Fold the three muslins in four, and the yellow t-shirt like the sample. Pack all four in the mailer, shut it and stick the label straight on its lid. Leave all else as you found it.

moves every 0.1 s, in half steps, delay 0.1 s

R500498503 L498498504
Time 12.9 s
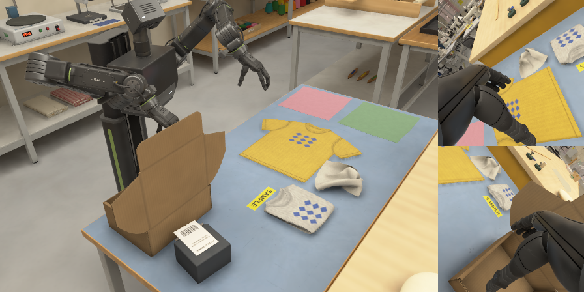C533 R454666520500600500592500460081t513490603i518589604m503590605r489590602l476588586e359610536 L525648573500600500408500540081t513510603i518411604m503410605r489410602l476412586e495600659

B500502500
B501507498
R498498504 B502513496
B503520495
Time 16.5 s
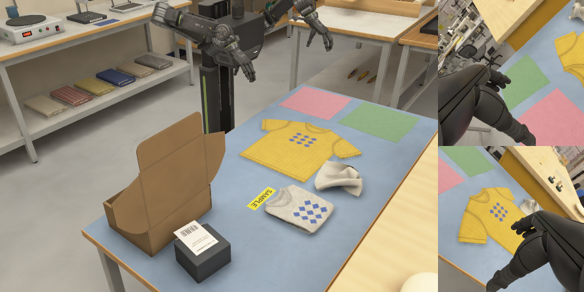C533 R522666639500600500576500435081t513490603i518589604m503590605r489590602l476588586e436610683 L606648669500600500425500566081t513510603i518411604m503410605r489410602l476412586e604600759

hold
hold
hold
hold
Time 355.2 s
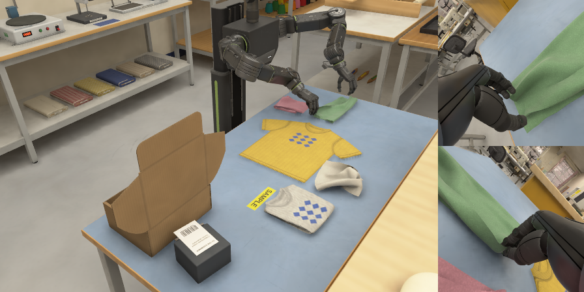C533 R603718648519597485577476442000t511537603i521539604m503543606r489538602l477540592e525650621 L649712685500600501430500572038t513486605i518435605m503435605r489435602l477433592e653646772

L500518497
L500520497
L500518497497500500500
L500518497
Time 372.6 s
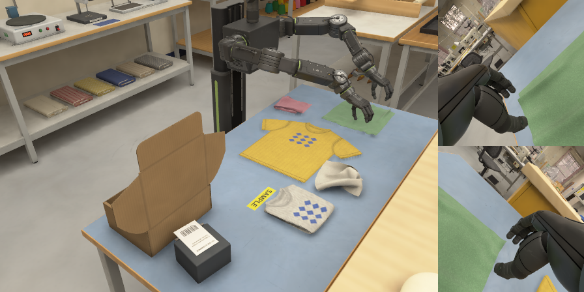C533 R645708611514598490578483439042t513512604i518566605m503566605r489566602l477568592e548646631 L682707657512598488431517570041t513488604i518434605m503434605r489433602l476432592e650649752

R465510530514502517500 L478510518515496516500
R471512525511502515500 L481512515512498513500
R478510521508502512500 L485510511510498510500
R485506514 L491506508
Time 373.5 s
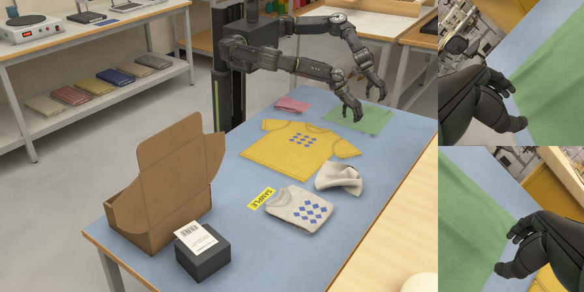C533 R637710618500600500578500437042t513512604i518566605m503566605r489566602l477568592e546644630 L677710661500600500428500569041t513488604i518434605m503434605r489433602l476432592e649647751

R498502504 L499504501
R498508504 L497508503
R497514503 L496514504501498499500
R497518503 L496518504
R497520503 L494522503500496500500
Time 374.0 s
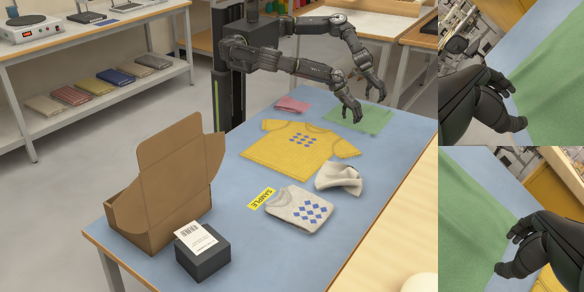C533 R637712619500600500578500437042t513512604i518566605m503566605r489566602l477568592e546645630 L677712661500600500428500569041t513488604i518434605m503434605r489433602l476432592e649648751

R497520506 L494524503
R497520506500502500500 L496522504500496500500
R496520504 L494520505
R497518503 L496516504
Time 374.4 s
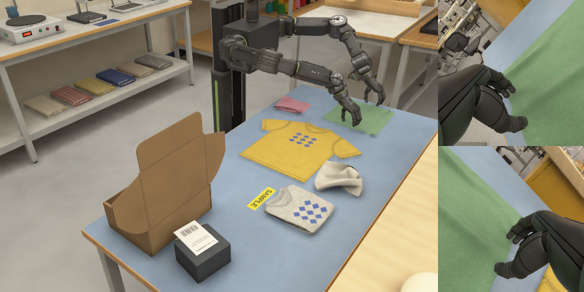C533 R637716619500600500577500437042t513512604i518566605m503566605r489566602l477568592e547647630 L676716662500600500426500567041t513488604i518434605m503434605r489433602l476432592e649650750

R497512503 L496514504
R497506503
L497502503500498500500
hold
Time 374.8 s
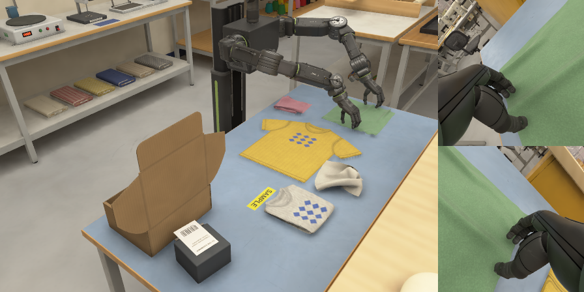C533 R637719620500600500577500436042t513512604i518566605m503566605r489566602l477568592e547648630 L676719662500600500426500567041t513488604i518434605m503434605r489433602l476432592e649651750

hold
hold
R499500501 L499500501
R499504501 L499504501
R499508501 L499508501
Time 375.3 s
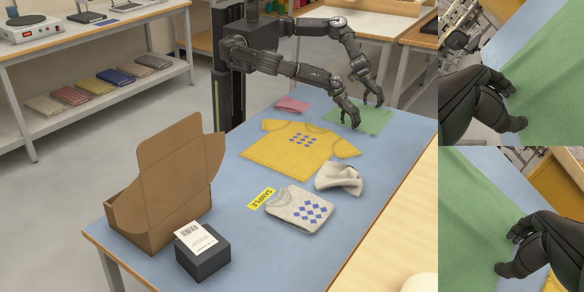C533 R637719620500600500577500436042t513512604i518566605m503566605r489566602l477568592e547648630 L675719662500600500425500567041t513488604i518434605m503434605r489433602l476432592e649651750

R499510501 L499510501
R499510501 L499510501
R499510501 L499510501
R499512501
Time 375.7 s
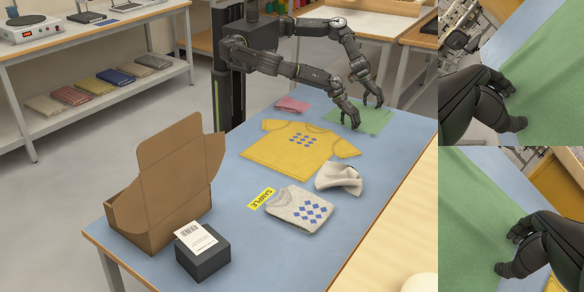C533 R637720620500600500577500436041t513512604i518566605m503566605r489566602l477568592e547649630 L675720662500600500425500567041t513488604i518434605m503434605r489433602l476432592e649652750

L499510501
R499510501
Li499500500
Rm501500501 L499512501
Lm500500501
Ri499500501 Lt500501501
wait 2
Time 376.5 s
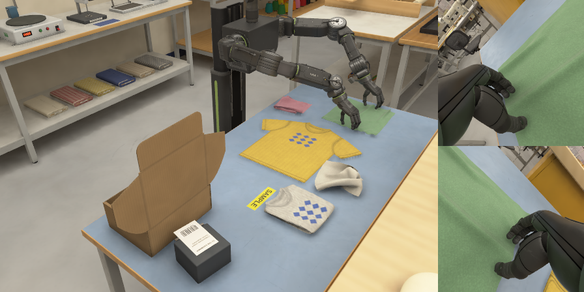C533 R637720620500600500577500436041t512512604i518566605m503566605r489566602l477568592e548650630 L675720662501600500425501567041t512487604i517434605m503434605r489433602l476432592e649653749

Rt501501501i500497500m500499501r500498500l500499500 Lt500499500i501502500m500502500r500502500
Rt500505500i500494499m500495500r500495500l500496500 L501510501t500495500i501505500m500505500r500505500l500504500
Rr500495500 Lr500505500
R499510499i500494500m500495500r500495500l500496500 Li500505500m500505500r500505500l500504500
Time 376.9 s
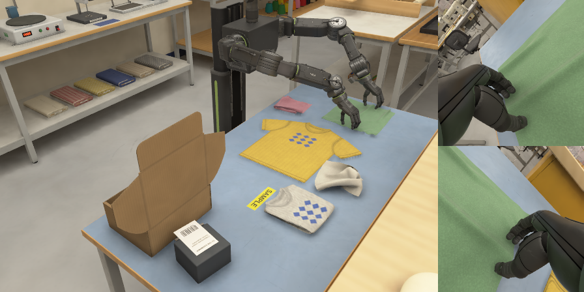C533 R637720620501600500577499436039t512513605i517564606m504565605r489564602l477567592e548650630 L675720662500600500425500567039t512487605i518435605m503435605r489435602l476433592e649653749

R499508499t501505500i500496500m500495500r500495500l500496500 Lt500495500i500505500m500505500r500505500l500504500
Ri500496500m500495500r500495500l500495500 Lt500495500i500505500m500505500r500505500l500504500
Rt500505500i500495500m500495500r500495500l500495500 L499508501t500494500i500505500m500505500r500505500l501504500
Rt500505500i500495500m500495500r500495500l500495500 Lt500494499i500505500m500505500r500505500l501505500
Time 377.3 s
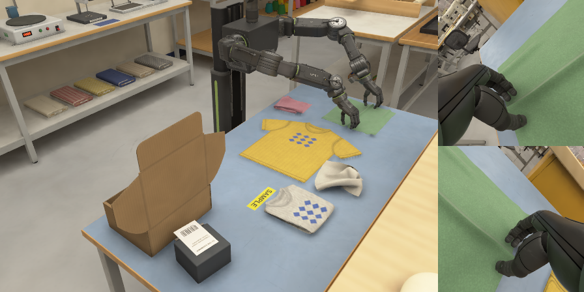C533 R637720620500600500577500436030t512515605i517558605m504558605r489558602l477561592e548650630 L675720662500600500425500567031t512485605i518441605m503442605r489442602l476438592e649653749

Rt500506500i500495500m500496500r500495500l500495500 Lt500493499i500505500m500505500r500505500l500505500
Rt501506500i500495500m500495500r500495500l500495500 Lt501493500i500505500m500505500r500506500l500505500
Rt501507500i500495500m500495500r500495500l500495500 Li500505500m500505500r500506500l500506500
Rt501508500i500495500m500495500r500494500l500494500 L499510501t500495500i500505500m500505500r500506500l500506500
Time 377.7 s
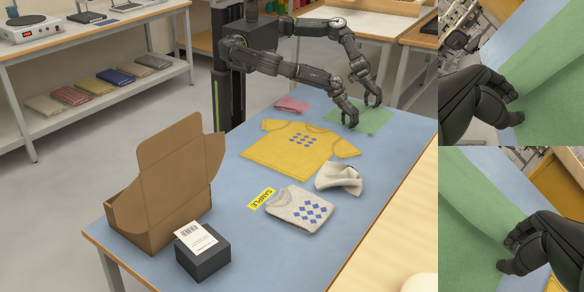C533 R637720620500600500577500436022t512517605i517552605m504553605r489552602l477555592e547650630 L675720662500600500425500567019t512479604i518446605m503448605r489448602l477444592e649653749

Rt501508499i500495500m500495500r500494500l500494500 Lt500494500i500505500m500505500r500506500l500506500
Rt501509499i500495500m500495500r500494500l500494500 Lt500493500i500505500m500505500r500506500l500506500
Ri500494500m500495500r500494500l500494500 L501510501t501493500i500505500m500505500r500506500l500506500
R500510500t500506500i500494499m500495500r500494500l501494500 Lt501492499i500506500m500505500r500506500l500506500
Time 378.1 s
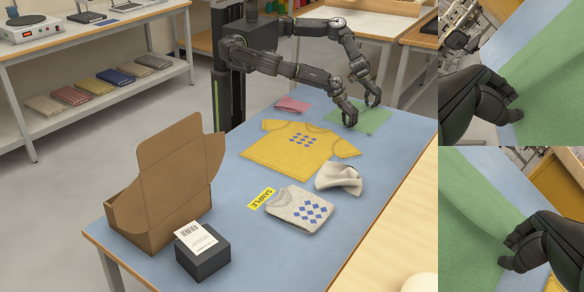C533 R637720620500600500577500436009t513524605i517546606m504546605r489544603l476548592e548650630 L675720662500600500425500567010t512476605i518452606m503454605r489456603l477452592e649653749

Rt500506500i500494499m500495500l501494500 L501510501t501491499i500506499m500505500l500506499
Rt500501500m500495500 Li500506498m500505500
Rt500506498i500498499m500498499 L501508501t501492498i499503499m500501499
Rt501514496i499495498m500496498 L501510501t502485495i499506498m500503498
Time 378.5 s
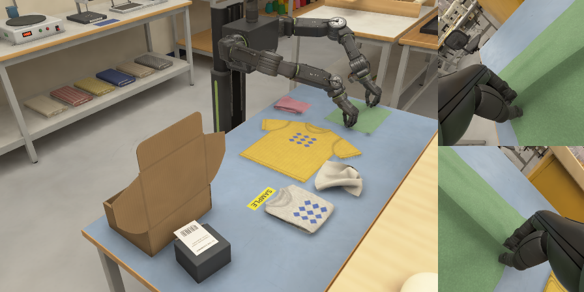C533 R637720620500600500577500436002t513526605i518540605m503542606r489539603l477541592e548650630 L675720662500600500425500567002t512473606i518458605m503458606r489462603l476459592e649653749

R497510500t502521493i499493497m500495497 Lt503478492i499510496m501505497
Rt502523492i499492496m500494497 Lt503477491i499511495
Rm501494497
hold
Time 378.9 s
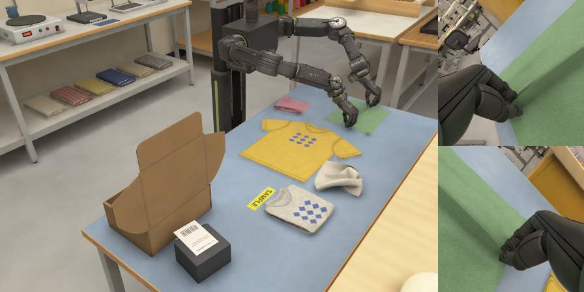C533 R637720620500600500577500436000t513528605i517539604m503542605r489538603l477540592e548650630 L675720662500600500425500567000t512471605i519459605m504458605r489462603l476460591e649653749

Rm501494497
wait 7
R499508499 L500508500
R499500499 L499500501
R499492499499502501500 L499490501500502500500
R497478500 L496478504
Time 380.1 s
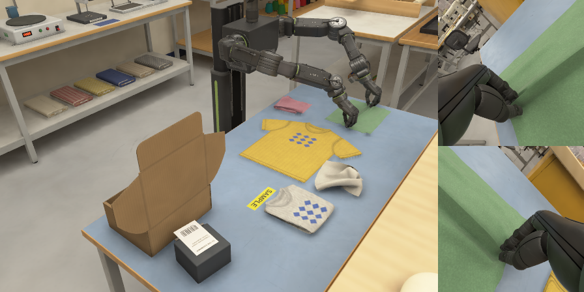C533 R637720620500600500577500436000t514529605i519538604m503541605r489538603l477540592e547650630 L675720662500600500425500567000t513471605i519459605m504458605r489462603l476460591e649653749

R494464503497500497500 L493464507499502499500
R490452507496498496500 L488452511496502496500i497510496
R485448511496496496500 L487448512496504496500
R484448512496496496500 L487448515496504496500
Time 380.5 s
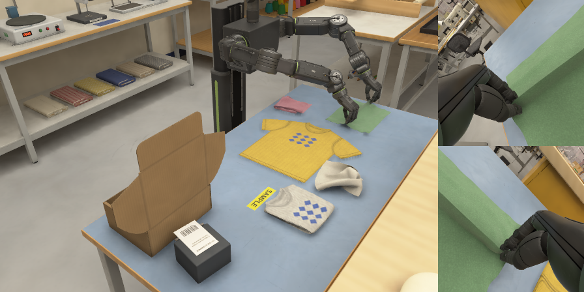C533 R636713620501600498577498436000t513530604i519538604m503539604r489538603l477540592e546647629 L674713663502600499426502568000t512469605i517459605m504458605r489462603l476460591e650650752

R484450512 L485450514497504497500
R483450514497498497500e480470497 L484450515496502496500e502472523
R481450515497498497500e480468497 L481450518496502496500e501472524
R478452518497496497500 L479452522497502497500e502476526
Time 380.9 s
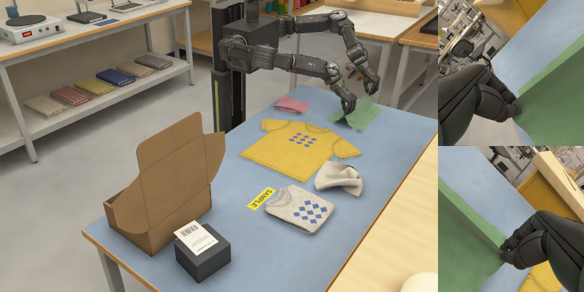C533 R634704622504600496578495438000t513530604i519538604m503539604r489538603l477540592e541641628 L672704665504600496428506569000t512469605i515459605m504458605r489462603l476460591e651645757

R475456520499496496500 L475456523499502499500e502480526
R471460522 L474460525499502499500e501478527
R470462523499498499500 L469462526499502499500
R467466526499498499500 L468466530499504499500
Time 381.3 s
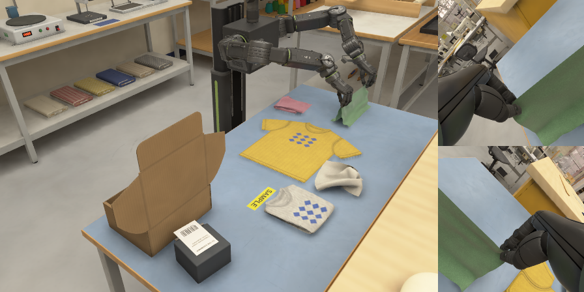C533 R629696626506600495579492439000t513530604i519538604m503539604r489538603l477540592e536636627 L668696669506600494429508570000t512469605i515459605m504458605r489462603l476460591e651640762

R465466527 L466466531
R465470530500498500500 L466468531
R465470527500498500500 L466470531500502500500
R468474527 L468474530
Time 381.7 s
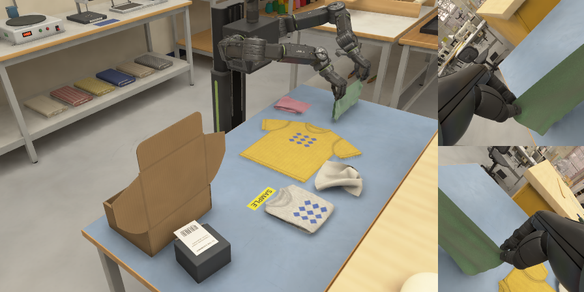C533 R624691631507600494580491440000t513530604i519538604m503539604r489538603l477540592e531633626 L662690674507600494430509571000t512469605i515459605m504458605r489462603l476460591e651637768

R468476524499498499500e479480501 L471476527500502500500
R474482522e484484501 L475482523
R478484515m501497499 L481486518
R487492509 L488490511500500500500
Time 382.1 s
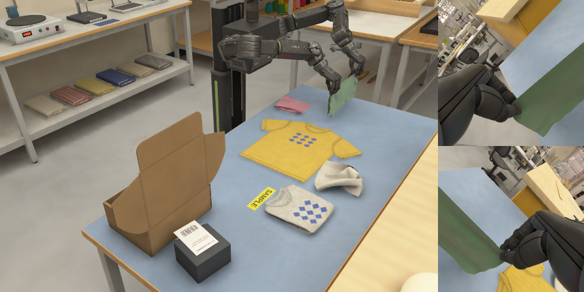C533 R619686635508599494580489441000t513530604i519538604m503539604r489538603l477540592e526629626 L657687679507600493431510572000t512469605i515459605m504458605r489462603l476460591e651635773

R493496504
hold
hold
hold
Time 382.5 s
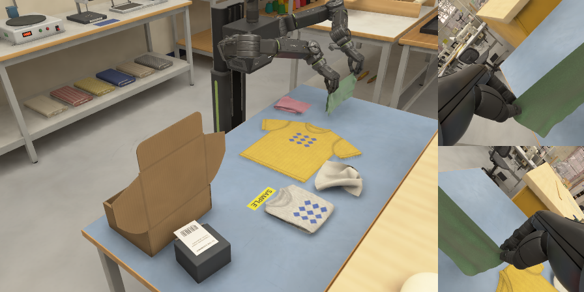C533 R618686636508599494580490441000t513530605i519538604m504539604r489538603l477540592e525629626 L656686679507600493431510572000t512469605i515459605m504458605r489462603l476460591e651634774

hold
hold
hold
hold
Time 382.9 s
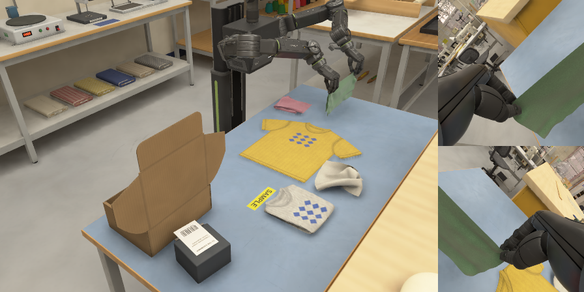C533 R618686636508599494580490441000t513530605i519538604m504539604r489538603l477540592e525629626 L656686680507600493431510572000t512469605i515459605m504458605r489462603l476460591e651634774

hold
hold
hold
hold
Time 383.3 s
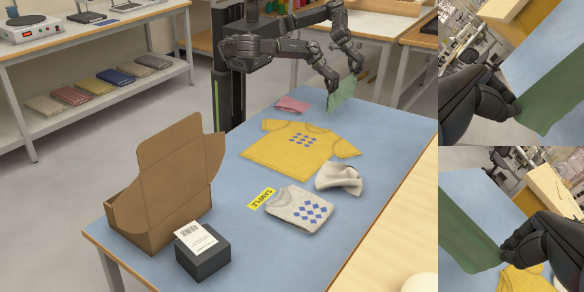C533 R618686636508599494580490441000t513530605i519538604m504539604r489538603l477540592e525629626 L656686680507600493431510572000t512469605i515459605m504458605r489462603l476460591e651634774

hold
hold
R493500504 L494500505
R487498509 L488500511
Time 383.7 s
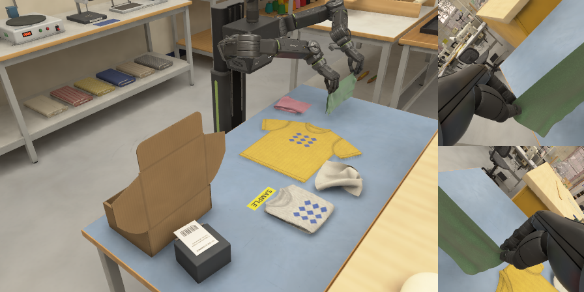C533 R618686636508599494580490441000t513530605i519539604m504539604r489538603l477540592e525629626 L656686680507600493431510572000t512469605i515459605m504458605r489462603l476460591e651634774

R481498515 L482500516
R477498519 L478498521
R472500523 L474498525e498494516
R469500526 L471500527e498494518
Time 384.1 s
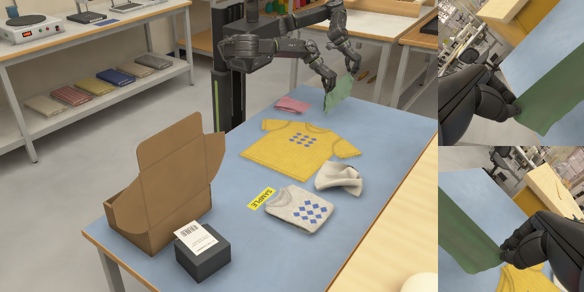C533 R615685638508599494580490441000t513530605i519539604m504539604r489538603l477540592e523629625 L653685682507599493431510572000t512469605i515459605m504458605r489462603l476460591e651634776

R468498527 L469500529500500500500e498496518
R468498527 L468500530e499500517
R468498527 L469498529e499498517
R468500527 L468498527
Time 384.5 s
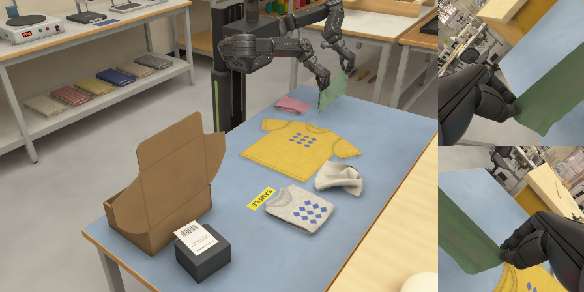C533 R609685643509599494580489441000t513530605i519539604m504539604r489538603l477540592e521628625 L647685687507599492431511572000t512469605i515459605m504458605r489462603l476460591e651634779

R467500526 L468498527
R467500526 L468500527
R468498524 L471500527
R472498523 L472500523
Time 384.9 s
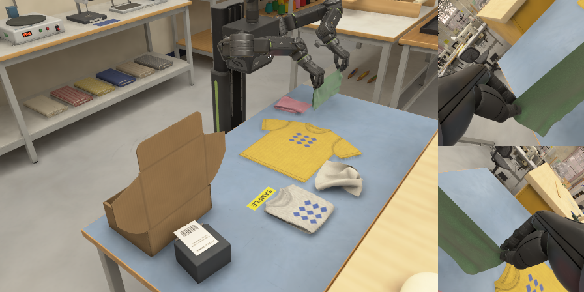C533 R604685648509599494580489441000t513530605i519539604m504539604r489538603l477540592e518628625 L642685692507599492431511572000t512469605i515459605m504458605r489462603l476460591e650633782

R477498519 L478498521e497494508
R481500515 L482498516e496486507
L488500511e496488504
R494500505
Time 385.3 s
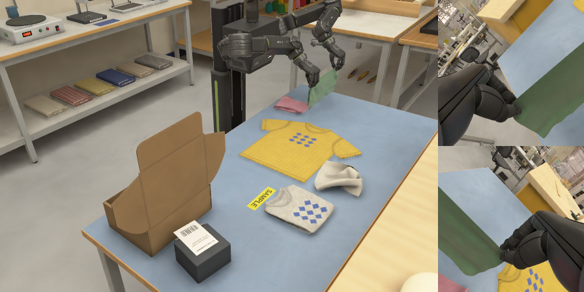C533 R600685651508599494580489441000t513530605i519539604m504539604r489538603l477540592e516627625 L638685695507599492431511572000t512469605i515459605m504458605r489462603l476460591e650632784

hold
hold
hold
hold
R522510479501498501500e511502500 L525508480
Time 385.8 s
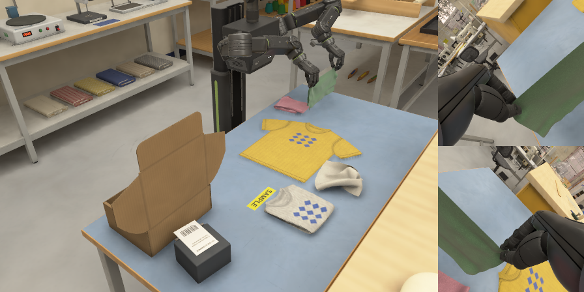C533 R600685652508599494580490441000t513530605i519539604m504539604r489538603l477540592e516627625 L638685695507599493431510572000t512469605i515459605m504458605r489462603l476460591e649631784

R548522458e524510499 L548520458501500501500
R566534444504498504500e537518498 L567532443504500504500
R568542441505500506500e545526499 L568542441505500506500
R564548445507500507500e550528500 L566548444507500507500
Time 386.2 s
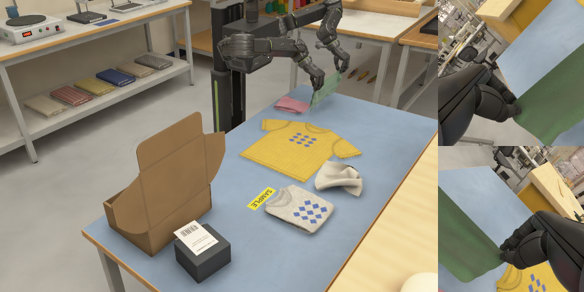C533 R606688646507600495581492442000t513530604i519539604m504539604r489538603l477540592e520628625 L644688689506600494431508572000t512469605i515459605m504458605r489462603l476460591e650633780

R560554447507500507500 L561554448507500507500
R557560450507500510500 L557560450510500510500
R555566451509500513500 L555564451511500512500
R555570454511500515500 L552570454511500512500
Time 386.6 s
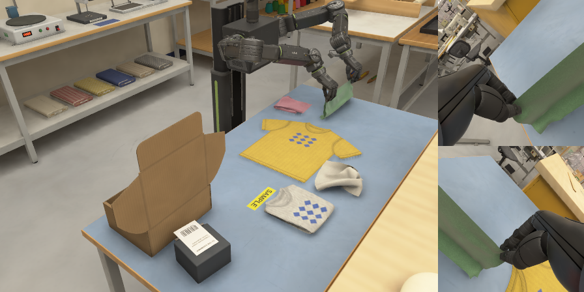C533 R616696637502600499581498442000t513530604i519539604m504539604r489538603l477540592e529634625 L654696681501600499431502572000t512469605i515459605m504458605r489462603l476460591e652637770

R552572456511500515500 L551572455512500513500
R548576461511500515500 L547576459512500513500
R541574465511500515500e564552522 L541574465512500513500e488542429
R526552478 L526552475508500509500e490534449
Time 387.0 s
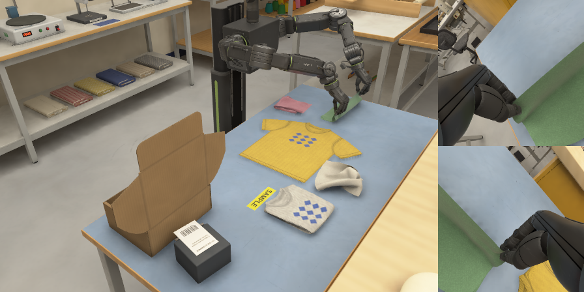C533 R627711628490599507581512442000t513530604i519539604m504539604r489538603l477540592e540642627 L665710672491599508431488572000t512469605i515459605m504458605r489462603l476460591e651644759

R512526489 L512526489e494518473
R501506499500500500500 L501506499
hold
hold
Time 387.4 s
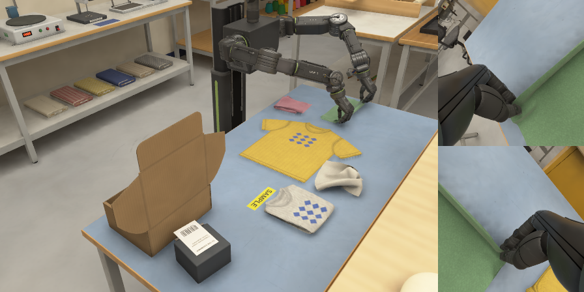C533 R630717625486598511580517443000t513530604i519539604m504539604r489538603l477540592e545646629 L668717669487598512432482571000t512469605i515459605m504458605r489462603l476460591e650648753

hold
R503500497t502519493l499501500 L501502499501500499500t503480492i502510496r500499500l500500501
R504500496t501510496i499500499m499505500r500507501l499504500 L503500497t502490496i502503499m499498499r499493501l498494501
R506500495499502501500t500496499i499513501m499512500r499515501l498514501 L504500496t501504499i502488501m499488500r498481502l499485501
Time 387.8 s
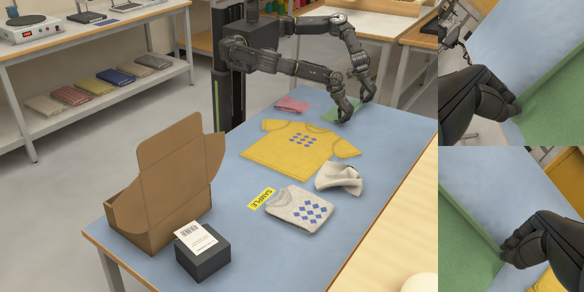C533 R631717625486598511580518443000t513530604i519539604m504539604r489538603l477540592e545647629 L668717668488598512432483571000t512469605i516459605m504458605r489462603l476460592e650648753

R504500496t500488500i499521501m499521501r500520500l500520500 L506500495t500512500i500481501m499481501r500482501l501479500
R506500495t500485501i499520500m500517501r500514499l501517500 L506500495t500514500i501481499m500484500r501489499l502485499
R506498495499500499500t500490501i499512500r501509499l501509499 L506500495t500510500i500489499m500492500r502493498
R506498495t500497500l501504499 L506498495t500504500l501497499
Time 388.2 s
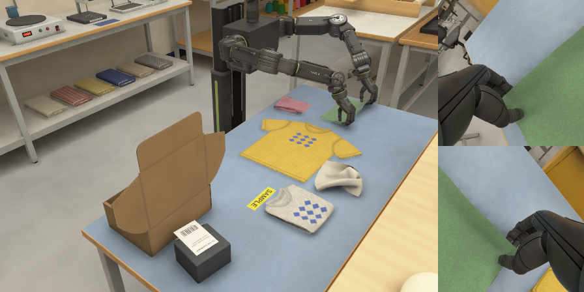C533 R632718624485598510579518442023t513521604i518557606m503558605r489557603l476559592e547647630 L670718667488598513432483571024t513478604i517443606m503441606r489443604l476440592e650649751

R506498495 L504498496t500501500r500497499
R506498495 L506498495l500499500
R504498496 L506498495i500501500
R503498497
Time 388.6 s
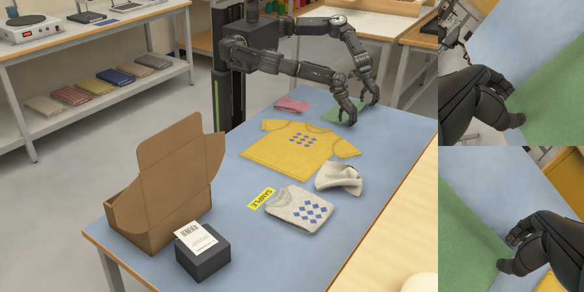C533 R633718623486599510580517442030t513518604i517561606m504561605r489561602l477562592e548648631 L671718666488598513432482571031t513482604i517439605m503439605r489439602l477438591e649649750

hold
hold
hold
R498490504499494499500 L497490500497504497500
R501480507497488494500 L496480501496510496500
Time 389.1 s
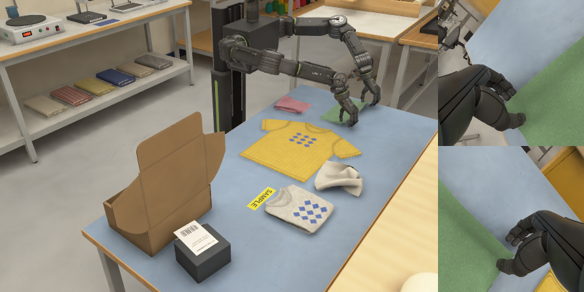C533 R634718622486599510580517442030t513518604i517561606m504561605r489561602l477563592e548648631 L672718666488598513432483571030t513482604i517440605m503439605r489439602l477437591e649650749

R498468510495482491500 L493466501493516493500
R495460513495480489500 L489458505492518491500
R487454518493486487500 L483452511489514491500
R478452521493492487500 L477452519488508490500
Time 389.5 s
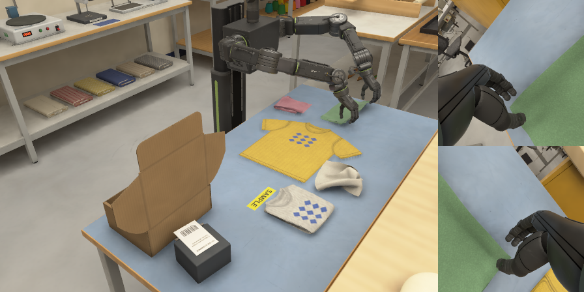C533 R634713623490599506585512449030t513518604i517561606m504561605r489561602l477563592e545646629 L671713665493599510437488577030t513482604i517440605m503439605r489439602l477437591e650647753

R472456523493498487500e465468489 L472458523489502491500e507472540
R472464523495500489500 L471464525490500493500e503472535
R475472520496500493500 L475472520493500496500
R480480516499500496500 L481478518494500497500
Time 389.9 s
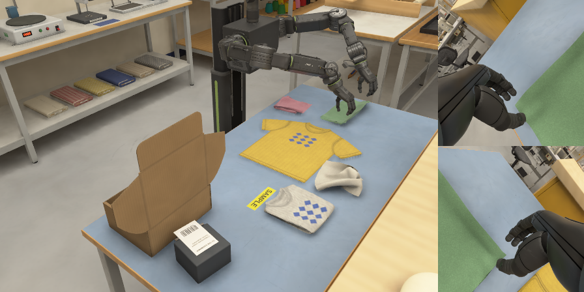C533 R631705627498600501588502452030t513518604i517561606m504561605r489561602l477563592e538640627 L667705669499600503439497579030t513482604i517440605m503439605r489439602l477437591e651642760

R487486509499500499500 L488488511
L494494505
R497498503500500500500
hold
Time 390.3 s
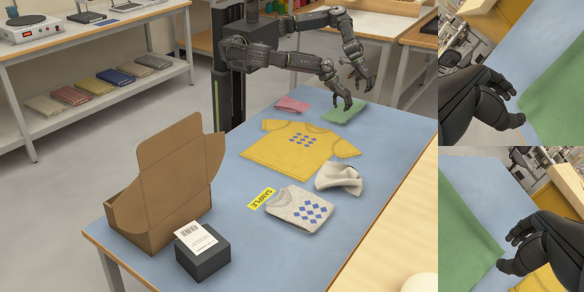C533 R628702629500600500588500452030t513518604i517561606m504561605r489561602l477563592e535639626 L665703671501600500439500579030t513482604i517440605m503439605r489439602l477437591e651641764

hold
R496498507500494500500t500497500i500503500m500503500r500503500l500503500 L497498497500506500500t500503500i500496500m500497500r500496500l500497500
R495498513500486500500t500492500i500508500m500508500r500508500l500508500 L497498491500514500500t500508500i500491500m500492500r500491500l501493500
R494500520500478500500t500492500l500508500 L495500486500524500500
R494500525500472500500r500505500 L492500480500530500500l500496500
